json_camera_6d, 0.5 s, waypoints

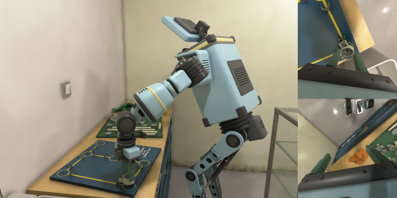R 294 -143 1642, 2 97 23, -64 19 -75, 110. L -77 285 804, 3 98 22, 57 17 -81, 42. Base. Camera 1249, -2 -97 -23
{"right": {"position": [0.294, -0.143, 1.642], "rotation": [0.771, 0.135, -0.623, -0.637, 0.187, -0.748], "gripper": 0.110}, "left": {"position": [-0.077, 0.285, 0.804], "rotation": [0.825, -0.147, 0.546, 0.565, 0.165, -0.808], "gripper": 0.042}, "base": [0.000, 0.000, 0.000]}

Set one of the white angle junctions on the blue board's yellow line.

{"right": {"position": [0.294, -0.143, 1.642], "rotation": [0.771, 0.135, -0.623, -0.637, 0.187, -0.748], "gripper": 0.110}, "left": {"position": [-0.077, 0.302, 0.807], "rotation": [0.823, -0.147, 0.549, 0.568, 0.164, -0.807], "gripper": 0.031}, "base": [0.000, 0.000, 0.000]}
